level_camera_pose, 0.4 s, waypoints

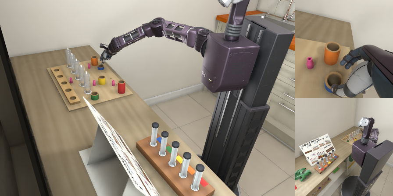R -248 707 1430, -42 90 -9, -19 0 98, 42, tips 13 13 104, 20 68 105, 5 69 105, -8 34 55, -18 33 49. Base. Camera 765, 3 56 83, 100 -6 0
R438677607458590491481500598042t500500500i500500500m500500500r500500500l500500500 B500500500

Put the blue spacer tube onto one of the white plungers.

R436685607458590491481500598036t500503500i500496500m500496500r500500501l501500500
